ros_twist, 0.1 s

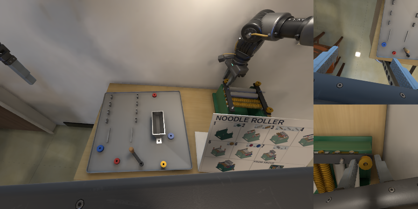R 605 -409 151, 0 0 -100, 100 8 0, 37. L 420 400 396, 0 0 -100, -17 -98 0, 110. Base. Head -3 56. Camera 121 -4 669, 56 -3 -83, -5 -100 0

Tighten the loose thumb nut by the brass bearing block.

right_twist: {linear: {x: 0.001, y: -0.004, z: 0.003}, angular: {x: 0.00, y: 0.01, z: 0.73}}
right_gripper: {position: 0.012}
left_twist: {linear: {x: 0.000, y: 0.000, z: 0.000}, angular: {x: 0.00, y: 0.00, z: 0.00}}
left_gripper: {position: 0.110}
cmd_vel: {linear: {x: 0.000, y: 0.000}, angular: {z: 0.00}}
head: {pan: 0.00, tilt: 0.00}
